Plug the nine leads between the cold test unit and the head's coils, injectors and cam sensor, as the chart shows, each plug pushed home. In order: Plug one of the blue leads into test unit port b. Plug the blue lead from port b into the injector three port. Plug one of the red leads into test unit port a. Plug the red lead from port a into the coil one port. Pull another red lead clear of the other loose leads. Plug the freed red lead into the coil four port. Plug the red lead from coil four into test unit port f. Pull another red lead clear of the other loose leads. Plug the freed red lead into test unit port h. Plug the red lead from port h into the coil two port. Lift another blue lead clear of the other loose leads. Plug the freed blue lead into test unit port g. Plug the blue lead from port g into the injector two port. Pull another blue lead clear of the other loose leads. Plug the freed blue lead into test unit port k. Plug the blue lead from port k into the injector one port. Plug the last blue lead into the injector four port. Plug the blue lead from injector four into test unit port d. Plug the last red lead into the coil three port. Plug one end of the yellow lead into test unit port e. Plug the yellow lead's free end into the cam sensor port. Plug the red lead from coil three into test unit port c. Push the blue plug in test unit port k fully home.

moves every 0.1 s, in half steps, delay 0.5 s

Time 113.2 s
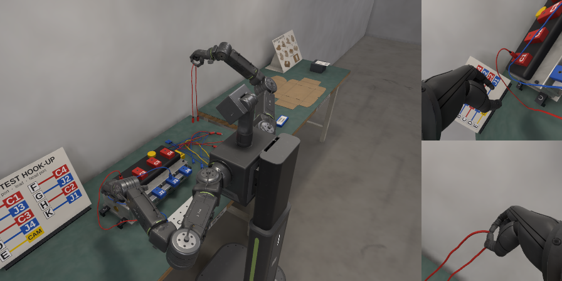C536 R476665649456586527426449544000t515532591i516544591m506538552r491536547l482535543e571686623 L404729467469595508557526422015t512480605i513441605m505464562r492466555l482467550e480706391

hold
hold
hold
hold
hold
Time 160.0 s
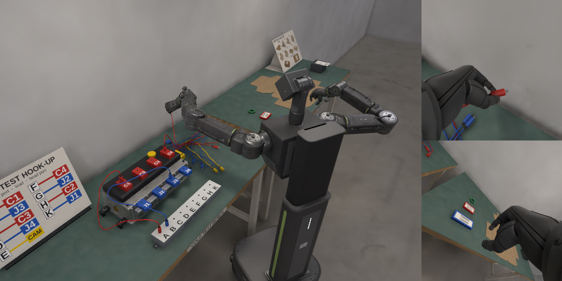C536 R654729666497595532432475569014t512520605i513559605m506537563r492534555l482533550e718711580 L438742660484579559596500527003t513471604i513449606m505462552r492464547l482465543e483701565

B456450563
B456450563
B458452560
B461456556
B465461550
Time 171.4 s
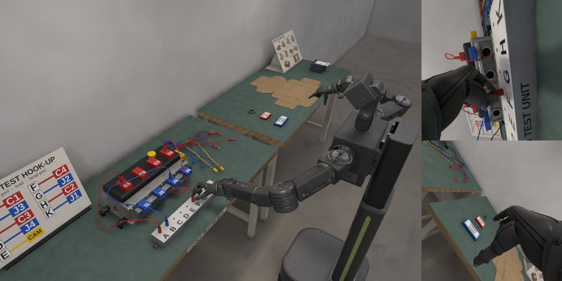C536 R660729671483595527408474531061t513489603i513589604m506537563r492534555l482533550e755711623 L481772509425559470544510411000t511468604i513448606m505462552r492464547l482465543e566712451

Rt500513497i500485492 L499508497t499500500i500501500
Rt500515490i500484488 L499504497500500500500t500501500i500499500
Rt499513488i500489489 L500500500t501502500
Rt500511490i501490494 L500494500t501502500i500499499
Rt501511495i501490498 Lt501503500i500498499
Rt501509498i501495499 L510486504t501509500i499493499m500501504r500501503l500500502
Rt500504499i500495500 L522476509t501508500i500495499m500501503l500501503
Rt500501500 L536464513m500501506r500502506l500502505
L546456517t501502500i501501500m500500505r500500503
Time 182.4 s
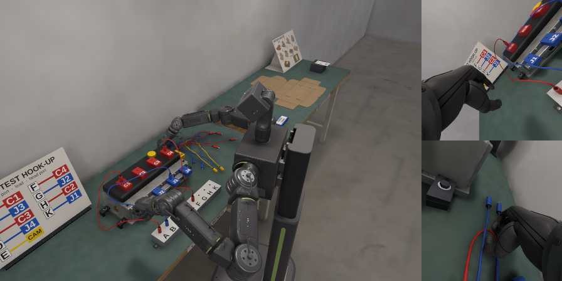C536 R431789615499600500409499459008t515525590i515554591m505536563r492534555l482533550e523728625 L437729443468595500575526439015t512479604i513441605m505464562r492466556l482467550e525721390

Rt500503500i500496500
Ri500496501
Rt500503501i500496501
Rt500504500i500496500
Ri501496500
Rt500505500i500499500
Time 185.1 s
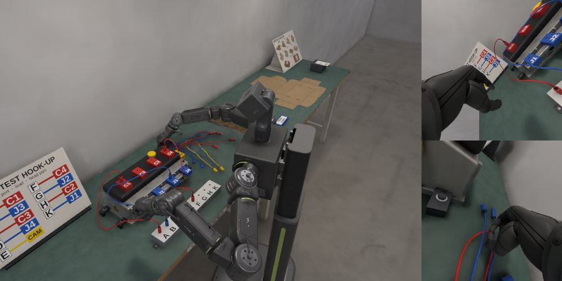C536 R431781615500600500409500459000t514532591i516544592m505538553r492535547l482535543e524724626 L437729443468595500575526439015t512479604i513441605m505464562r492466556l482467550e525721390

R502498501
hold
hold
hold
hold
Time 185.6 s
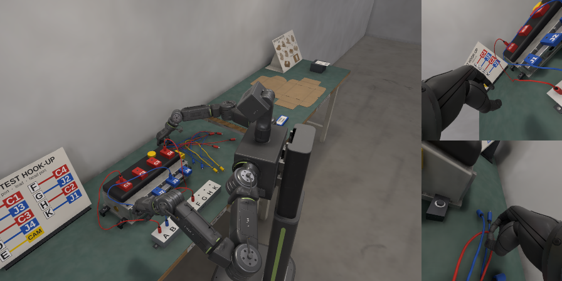C536 R431777615500600500409500459000t514532591i516544592m505538553r492536547l482535543e525722627 L437729443468595500575526439015t512479604i513441605m505464562r492466556l482467550e525721390

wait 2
R503496499t501511493i502490493m500500501r500500501
R503494499t501504496i501498497m500499504r500499503l500500501
R503492499t500495499i499507499m500498507r500498507l500499504
R502492501t500492500i498510500m500500505r500499505l501498506
R502492501t500491501i498510501m500500505
Rt500495501i499505501m500501503r500500502l500499503
Rm500500503
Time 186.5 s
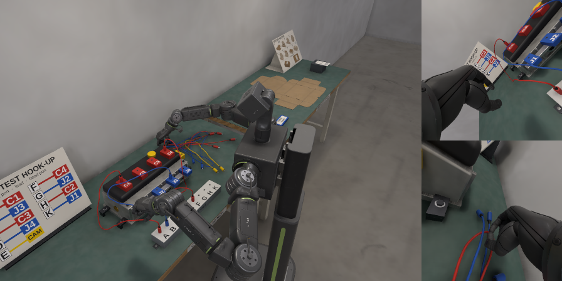C536 R431777615500600500409500459000t515532591i516545591m505537554r492536548l482535543e525722627 L437729443468595500575526439015t512479604i513441605m505464562r492466556l482467550e525721390

Rl500500501
Rr500500501
hold
hold
hold
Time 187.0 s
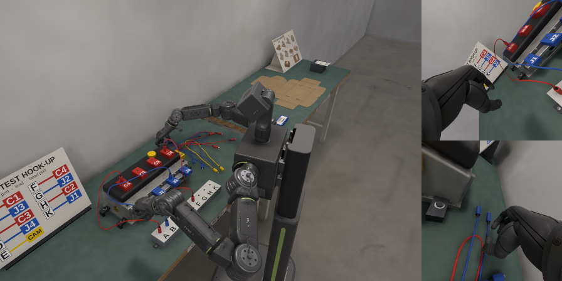C536 R431776615500600500409500459009t515524591i514555592m505537561r492534554l482533549e525722627 L437729443468595500575526439015t512479604i513441605m505464562r492466556l482467550e525721390

hold
hold
R501512498
R501526498
R498542499e490516489
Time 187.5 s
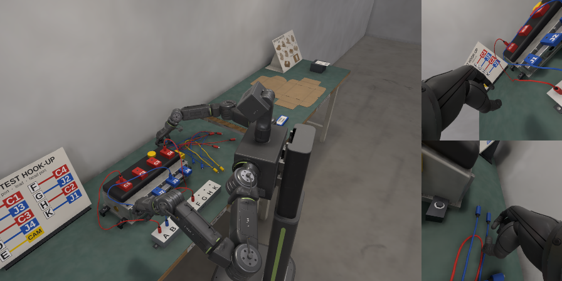C536 R431776615500600500409500459009t515524591i514555592m505536562r492534555l482533550e525722627 L437729443468595500575526439015t512479604i513441605m505464562r492466556l482467550e525721390

R497550498e485518486
R498548499
R500542500
R503536499
R503532499
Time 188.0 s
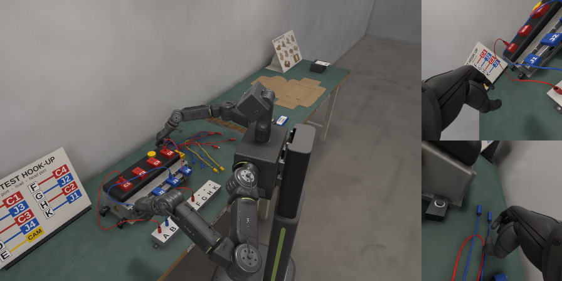C536 R431778615500600500409500459009t515524591i514555592m505536562r492534555l482533550e525722627 L437729443468595500575526439015t512479604i513441605m505464562r492466556l482467550e525721390

R503520499
R502510501
hold
Rt500503500i500498500
Rt500505500i501496500
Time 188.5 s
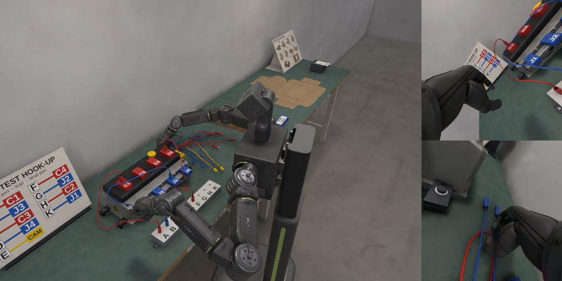C536 R430788615500600500409500459009t515524591i514555592m505536562r492534555l482533550e523727624 L437729443468595500575526439015t512479604i513441605m505464562r492466556l482467550e525721390

hold
Ri500496501
Ri500496501
Ri500496501
Rt500502500i500496501
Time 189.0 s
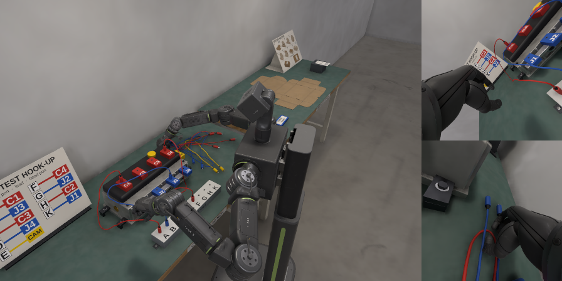C536 R430789615500600500409500459007t515525590i515554591m505536562r492534555l482533550e523727624 L437729443468595500575526439015t512479604i513441605m505464562r492466556l482467550e525721390

Rt500503500i500496500
Rt500504500i501496500
Rt500504500i501496500
Rt500504500i500496500
Rt500504500i500498500
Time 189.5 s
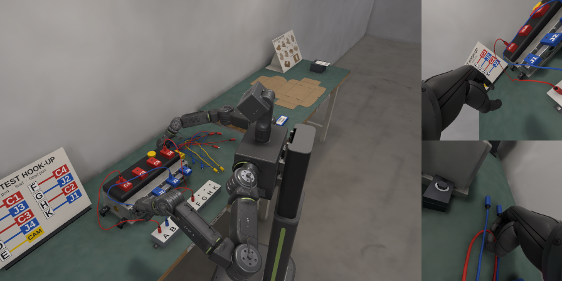C536 R430789615500600500409500459000t515529590i516547591m505536562r492534555l482533550e522727624 L437729443468595500575526439015t512479604i513441605m505464562r492466556l482467550e525721390

Rt500504498i500496498m500500499
Rt501509495i502491495m500500497r500500498l500500498
Rt502513492i503487492l501500498
Rm500500497r500500498
Rm500500497r500500498l501500498
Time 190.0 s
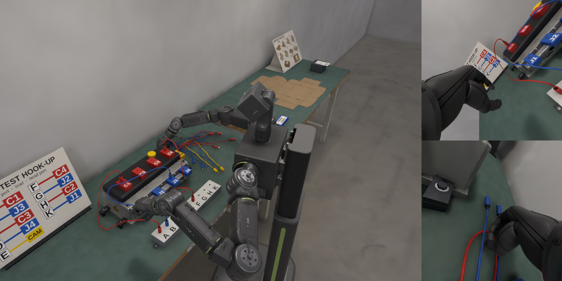C536 R430789615500600500409500459000t514532591i516544592m505537561r492534555l482533550e523727624 L437729443468595500575526439015t512479604i513441605m505464562r492466556l482467550e525721390

Rr500500498
Rm500500497r500500498l500500498
R504496500r500500498l500500498
R504488500m500500497r500500498
R502480501r500500498l500500498
R502472501t502514492r500500498l500501498
R503462499m500501499r500501498
R503454499t502514491m500501499
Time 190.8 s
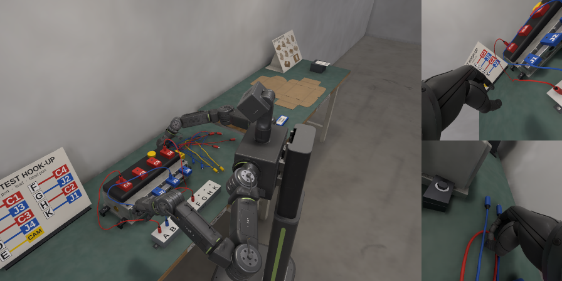C536 R430789615500600500409500459000t515532591i516544592m506537556r492534551l483533546e523727624 L437729443468595500575526439015t512479604i513441605m505464562r492466556l482467550e525721390

R503450499l500501499
R502452501r499501499
R502466501
Rl500501500
Rr500501500
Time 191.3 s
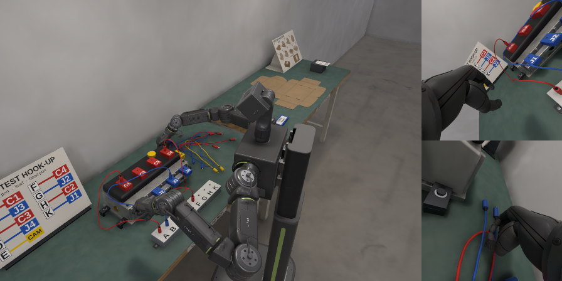C536 R430783615500600500409500459000t515532591i516544592m506537553r492535548l482534543e524725625 L437729443468595500575526439015t512479604i513441605m505464562r492466556l482467550e525721390

R503496499
hold
hold
hold
hold
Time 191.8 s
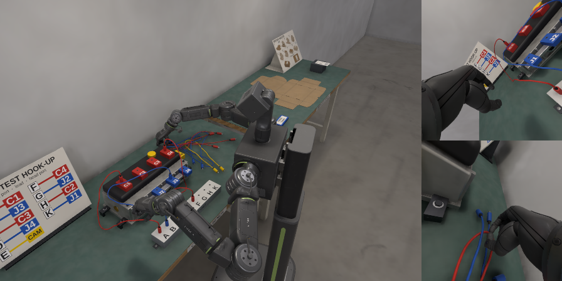C536 R430777615500600500409500459000t515532591i516544592m506538553r491536547l482535543e524722626 L437729443468595500575526439015t512479604i513441605m505464562r492466556l482467550e525721390

R502496501
R502494501t502509494i502493494m500500502r500499501l500500501
R502492501t500500497i500503498m500499506r500497503l500499502
R503492499t500493500i499510500m500499505r500498507l501498506
Rt500492500i499511500m500499506l500499504
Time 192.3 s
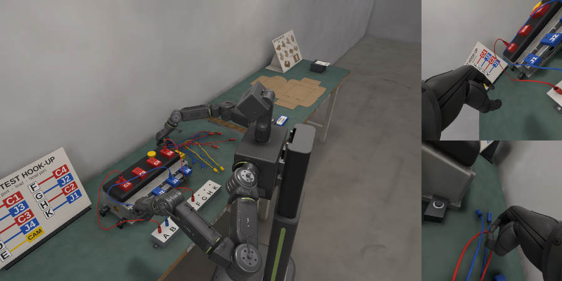C536 R430777615500600500409500459000t515532591i516544592m506538553r491536547l482535543e524722627 L437729443468595500575526439015t512479604i513441605m505464562r492466556l482467550e525721390

R503496499t500493501i499508501m500500504r500500504
Rm500500503r500500502l500500501
Rt500499500l500500501
Ri500499500
Rl500500501
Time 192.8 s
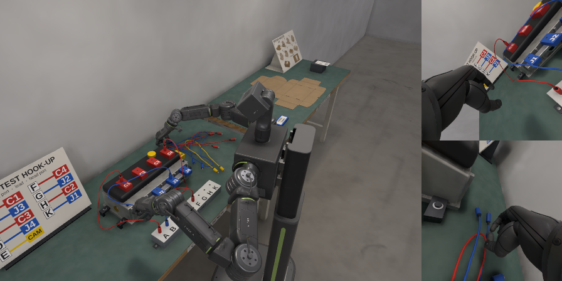C536 R430776615500600500409500459002t515529590i515550591m506537558r492534552l482534547e524722627 L437729443468595500575526439015t512479604i513441605m505464562r492466556l482467550e525721390

Rl501499501
R502506501l501499501
R500518500
R500534500
R500546500
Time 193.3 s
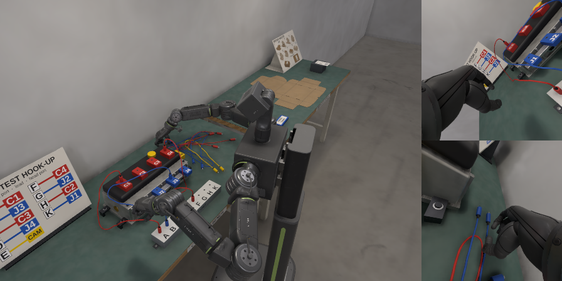C536 R430776615500600500409500459009t514524590i515555592m506536562r492534555l481534549e524721627 L437729443468595500575526439015t512479604i513441605m505464562r492466556l482467550e525721390

R500550500
R501544498e490516489
R503538499
R503532499
R502526501
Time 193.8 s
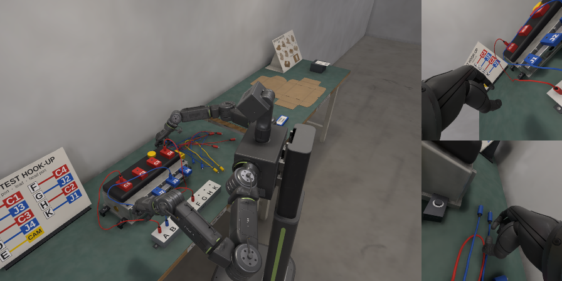C536 R430780615500600500409500459009t514524590i515554592m506536562r492534555l482533550e523724626 L437729443468595500575526439015t512479604i513441605m505464562r492466556l482467550e525721390

R502516501
hold
hold
Rt500505500i500496501
hold
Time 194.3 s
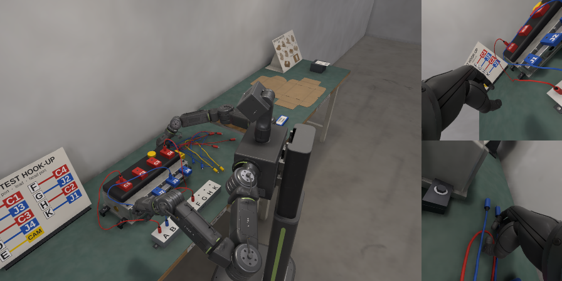C536 R430789615500600500409500459009t514524590i515554592m506536562r492534555l482533550e522727624 L437729443468595500575526439015t512479604i513441605m505464562r492466556l482467550e525721390

Ri500496501
Ri500496501
Ri500496501
Rt500502501i500496501
Rt500503501i500496501
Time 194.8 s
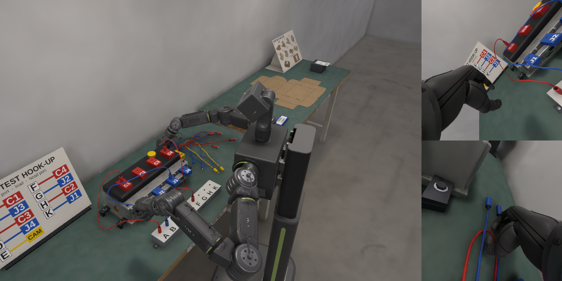C536 R430789615500600500409499459004t514527590i515551591m506536562r492534555l482533550e522727624 L437729443468595500575526439015t512479604i513441605m505464562r492466556l482467550e525721390

Rt500504500i500496500
Rt500504500i500496500
Rt500504500i501496499
Rt500504500i500498500
Rt501505497i501496497
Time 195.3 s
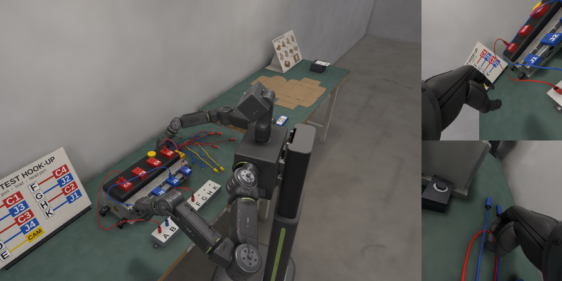C536 R430789615500600500409499459000t514530591i516545591m506536562r492534555l482533550e522727624 L437729443468595500575526439015t512479604i513441605m505464562r492466556l482467550e525721390

Rt502509494i502491494m500500498r500500498l500500498
Rt502513492i503487492m500500497
Rr500500497l501500498
Rm500500497l501500498
Rr500500498
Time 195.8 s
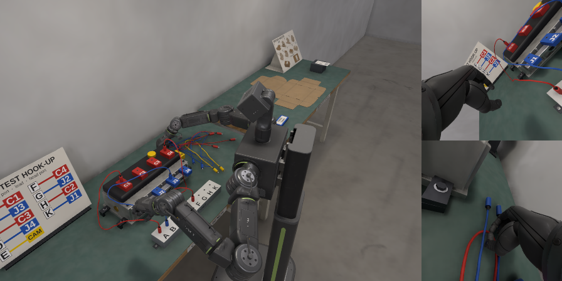C536 R430789615500600500409500459000t514532591i516545592m506536562r492534555l482533550e522727624 L437729443468595500575526439015t512479604i513441605m505464562r492466556l482467550e525721390

Rm500500497r500500498l500500498
R504500500r500500498l500500498
R504492500m500500497r500500498
R504484500r500500498l500501498
R502476501m500500498r500501498
R502468501t502514492m500501498
R502458501r500501499l500501499
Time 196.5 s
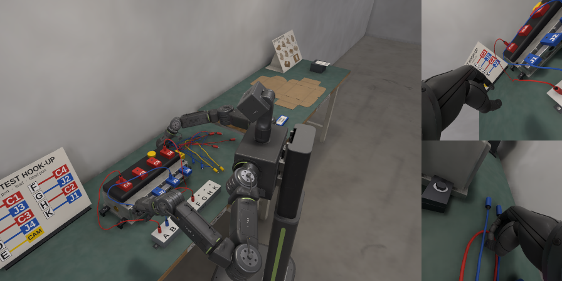C536 R430789615500600500409499459000t514532591i516544591m506537557r492533551l483533546e522727624 L437729443468595500575526439015t512479604i513441605m505464562r492466556l482467550e525721390

R503450499
R503450499i503488491r500501499
R503458499
hold
Rr499501499
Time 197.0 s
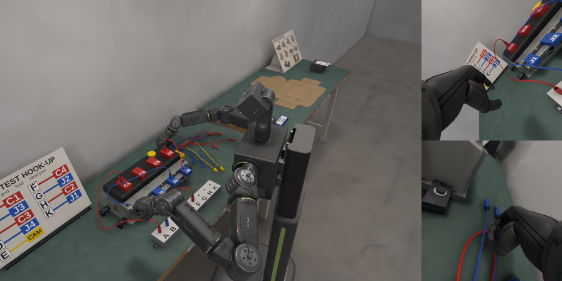C536 R430786615500600500409500459000t514532591i516543592m506537553r492534548l482534544e523726624 L437729443468595500575526439015t512479604i513441605m505464562r492466556l482467550e525721390

hold
hold
R503476502
R507454504499500502500
R513428506497500505500
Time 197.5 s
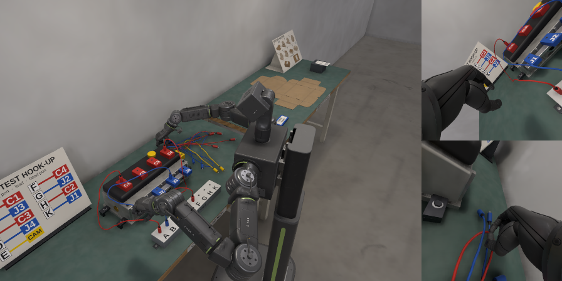C536 R430778615500600500409500459000t514532591i516543592m506538553r492535547l482535543e524722626 L437729443468595500575526439015t512479604i513441605m505464562r492466556l482467550e525721390

R522410509495500508500e532460527
R530396516495500511500
R538388522494500513500
R546388524493500515500
R551388527492500514500
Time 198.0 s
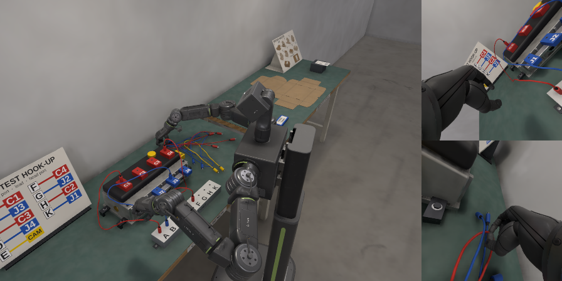C536 R430773615499600500409499459000t514532591i516543592m506538553r491536547l482535543e525720628 L437729443468595500575526439015t512479604i513441605m505464562r492466556l482467550e525721390

R555388529492498514500
R556388530492498514500
R555388532493498515500e558468520
R556388530493500515500
R555388529493500515500
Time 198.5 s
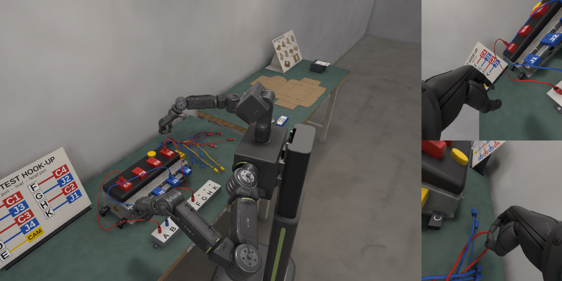C536 R436752619490599496409490460000t514532591i516543592m506538553r491536547l482535543e537712634 L437729443468595500575526439015t512479604i513441605m505464562r492466556l482467550e525721390

R555388529492500514500
R553386528492500514500
R550384529492500514500
R548384525493500515500
R544384525493500515500
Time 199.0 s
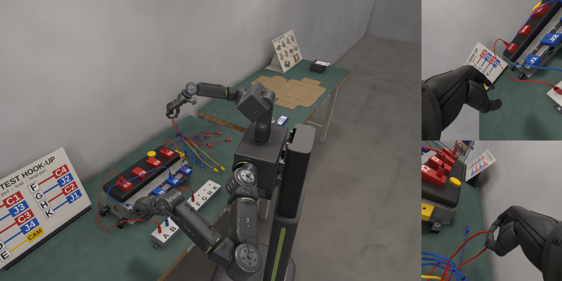C536 R446732624481598492411480460000t514532591i516543592m506538553r491536547l482535543e547707638 L437729443468595500575526439015t512479604i513441605m505464562r492466556l482467550e525721390

R541382521493498515500e517470499
R538382519493498515500
R533380516492500516500
R529380514492500516500
R522382509492500516500
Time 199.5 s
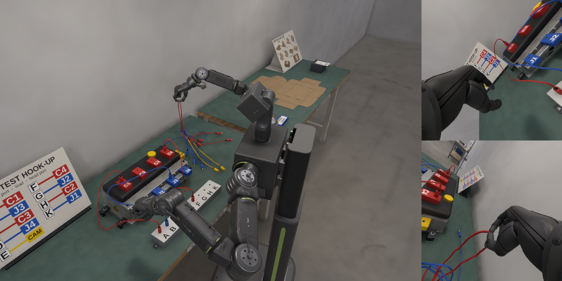C536 R456709630471595487413469461000t514532591i516543592m506538553r491536547l482535543e556703640 L437729443468595500575526439015t512479604i513441605m505464562r492466556l482467550e525721390

R517388506493500515500
R512404503494500513500
R509422501496500510500
R506448501
R504472500498500503500
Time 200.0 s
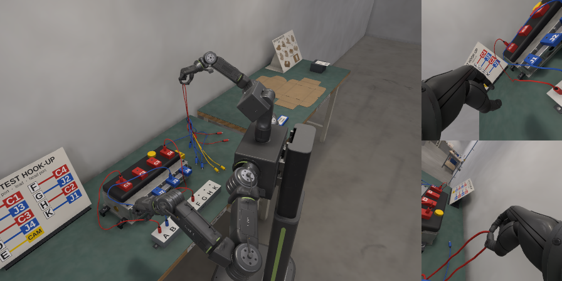C536 R463682634460590482418456463000t514532591i516543592m506538553r491536547l482535543e556696639 L437729443468595500575526439015t512479604i513441605m505464562r492466556l482467550e525721390

hold
hold
R503498499
hold
hold
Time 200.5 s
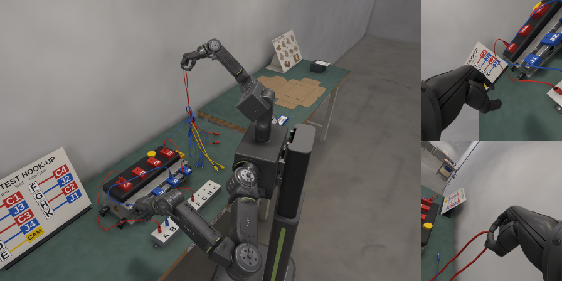C536 R464666634454586479421450464000t514532591i516543592m506538553r491536547l482535543e553691637 L437729443468595500575526439015t512479604i513441605m505464562r492466556l482467550e525721390

hold
hold
hold
hold
hold
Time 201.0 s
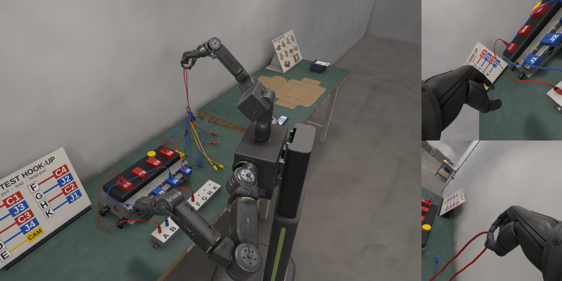C536 R464665634454586479422449465000t514532591i516543592m506538553r491536547l482535543e552691637 L437729443468595500575526439015t512479604i513441605m505464562r492466556l482467550e525721390

hold
hold
hold
hold
hold
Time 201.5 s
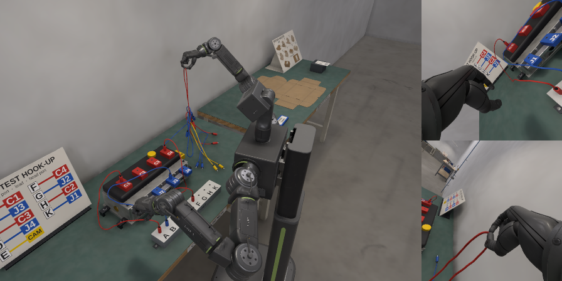C536 R464665634454586479422449465000t514532591i516543592m506538553r491536547l482535543e552691637 L437729443468595500575526439015t512479604i513441605m505464562r492466556l482467550e525721390

hold
hold
hold
hold
hold
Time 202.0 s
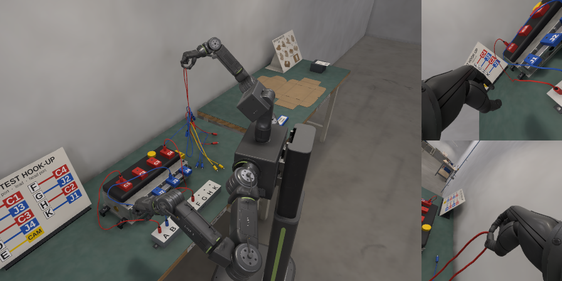C536 R464665634454586479422449465000t514532591i516543592m506538553r491536547l482535543e552691637 L437729443468595500575526439015t512479604i513441605m505464562r492466556l482467550e525721390

hold
hold
R503440499e482452479
R503406499e477416465
R502482497502500501500e520464491
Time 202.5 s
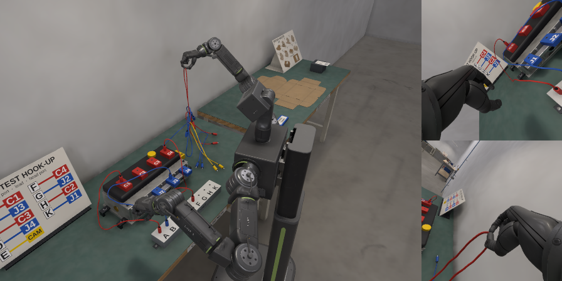C536 R464665634454586479422449465000t514532591i516543592m506538553r491536547l482535543e552691637 L437729443468595500575526439015t512479604i513441605m505464562r492466556l482467550e525721390

R502612497e573548527
R504624500
R506494506
R506380501e455422463
R503446492e488462485
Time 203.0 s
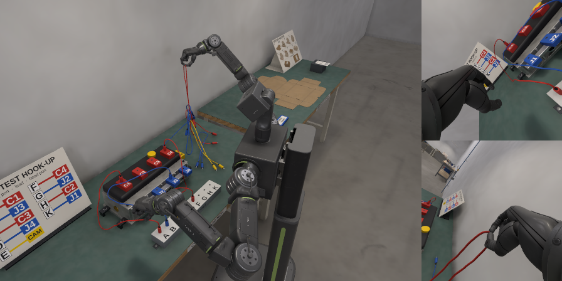C536 R464659635454586478422449465000t514532591i516543592m506538553r491536547l482535543e550685635 L437729443468595500575526439015t512479604i513441605m505464562r492466556l482467550e525721390

R503588488e549542519
R505598496
R507472507
R505378503
R501458494e483478489
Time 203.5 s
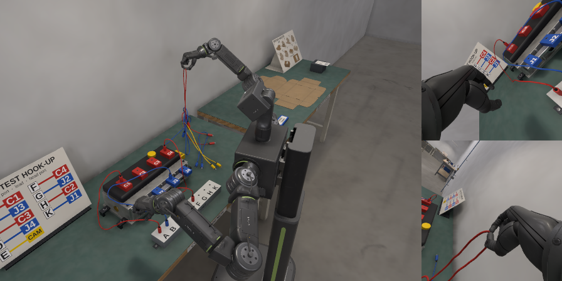C536 R464660636453586479422449465000t514532591i516543592m506538553r491536547l482535543e554682635 L437729444468595500575526439015t512479604i513441605m505464562r492466556l482467550e525721390

R500602488e547556522
R505620496
R508524505
R508448503
R503440495
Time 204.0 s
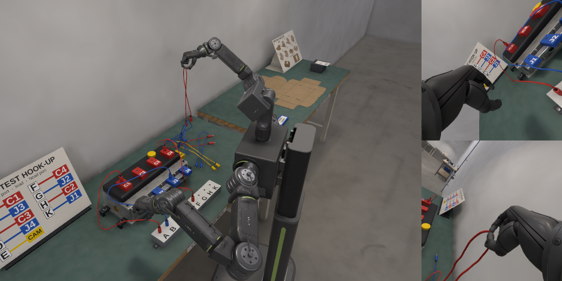C536 R464660635453586479422449464000t514532591i516543592m506538553r491536547l482535543e554682635 L437729444468595500575526439015t512479604i513441605m505464562r492466556l482467550e525721390

R501468491500500500500
hold
hold
hold
hold
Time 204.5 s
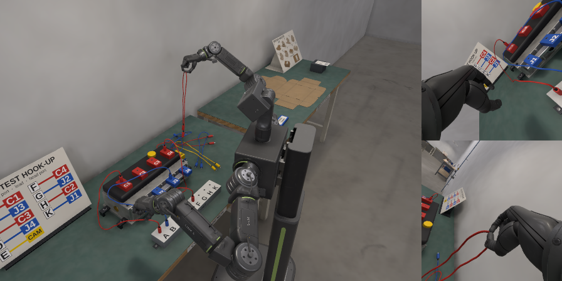C536 R465669635453586479422449465000t514532591i516543592m506538553r491536547l482535543e558688637 L437729444468595500575526439015t512479604i513441605m505464562r492466556l482467550e525721390

hold
hold
hold
hold
hold
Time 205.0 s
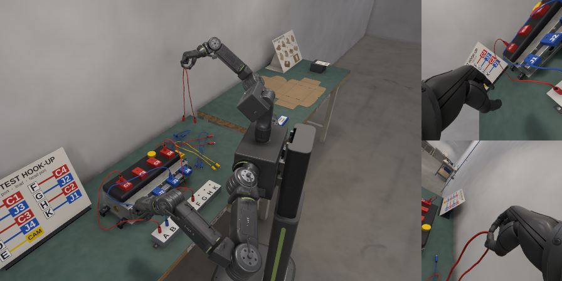C536 R465665634453586479422449465000t514532591i516543592m506538553r491536547l482535543e557686636 L437729443468595500575526439015t512479604i513441605m505464562r492466556l482467550e525721390

hold
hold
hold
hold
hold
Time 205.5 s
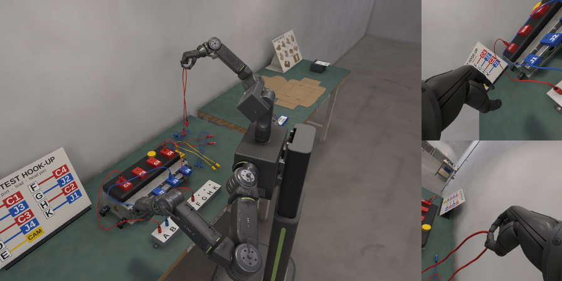C536 R464665634453586479422449465000t514532591i516543592m506538553r491536547l482535543e557686636 L437729443468595500575526439015t512479604i513441605m505464562r492466556l482467550e525721390

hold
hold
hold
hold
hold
